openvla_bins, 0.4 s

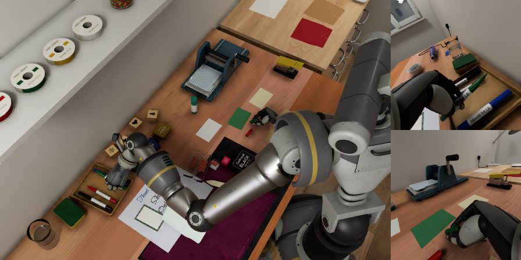R 237 -39 1514, -70 32 64, 12 -83 54, 3, tips 14 27 104, 13 47 105, 6 38 52, -8 36 47, -18 35 43. L -288 178 1323, -25 41 88, 50 -72 47, 6, tips 12 -29 104, 18 -48 105, 2 -47 105, -11 -45 102, -23 -43 92. Camera 1267, -1 -55 -84

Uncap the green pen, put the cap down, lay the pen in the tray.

128 128 128 128 128 128 0 127 128 129 128 128 128 128 128 128 128 128 128 128 128 128 114 142 152 102 153 100 0 128 128 128 128 128 128 128 128 128 128 128 128 128 128 128
